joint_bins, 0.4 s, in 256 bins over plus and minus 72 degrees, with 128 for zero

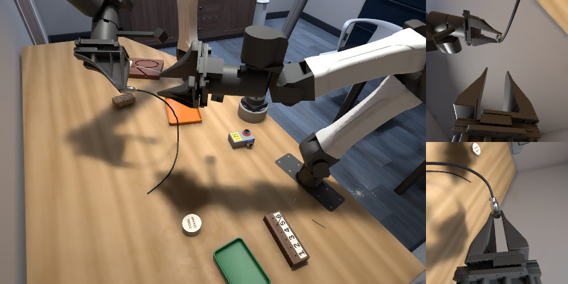R joints 21 3 101 27 60 70, 418 -36 226, 44 70 -57, 35 45 82, 17. L joints 35 -28 141 -22 87 33, 359 52 261, 79 -61 0, 51 67 -54, 38. Camera 558 449 542, -47 -53 -70, -80 59 8

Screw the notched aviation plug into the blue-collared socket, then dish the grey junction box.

128 128 127 128 128 128 23 137 146 124 115 137 119 129
